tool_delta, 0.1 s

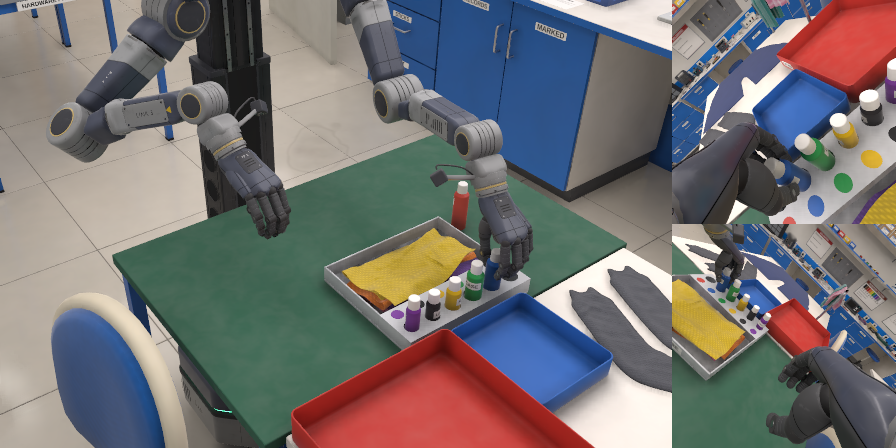R -119 780 1119, 8 99 -7, 73 -10 -67, 43, tips 15 18 124, 21 76 126, 4 75 126, -13 76 122, -27 78 109. L 297 877 1113, -1 100 -2, -46 1 89, 25, tips 15 -26 124, 21 -65 126, 4 -65 125, -13 -60 121, -28 -62 109. Base. Camera 958, 0 57 82, 100 0 0

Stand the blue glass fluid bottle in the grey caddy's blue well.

R500500500500500500501t500500500i500500500m500499500r500500500l500500500 L500501505500500500485t502484496i499510497m501504498r500500500l500500500 B500500500
